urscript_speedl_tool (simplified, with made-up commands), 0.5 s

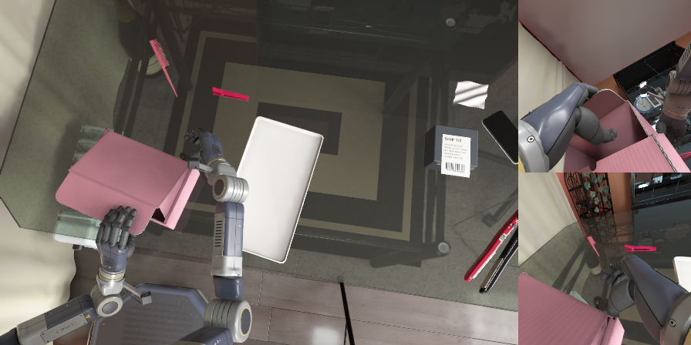R -211 1105 380, -74 64 19, 25 0 97, 35, tips 16 21 124, 21 72 125, 4 71 126, -12 72 121, -27 74 110. L -308 1005 166, 35 3 94, -2 100 -3, 56, tips 14 -12 124, 21 -83 125, 4 -83 125, -13 -83 121, -27 -85 109. Base. Camera 1919, -1 96 27, 100 1 0

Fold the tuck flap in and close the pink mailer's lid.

right: speedl(in_tool([0.000, 0.000, 0.000, 0.00, 0.00, 0.00]), a=5)
right: rq_move(165)
right: set_thumb([-0.001, 0.002, 0.000])
right: set_index([0.000, 0.000, 0.000])
right: set_middle([0.000, 0.000, 0.000])
right: set_ring([0.000, 0.000, 0.000])
right: set_little([0.000, 0.000, 0.000])
left: speedl(in_tool([-0.003, -0.046, -0.021, -0.31, -0.02, -0.01]), a=5)
left: rq_move(107)
left: set_thumb([0.000, 0.000, 0.000])
left: set_index([0.000, 0.000, 0.000])
left: set_middle([0.001, 0.003, 0.000])
left: set_ring([0.000, 0.000, 0.000])
left: set_little([0.000, 0.000, 0.000])
set_base([0.000, 0.000, 0.000])
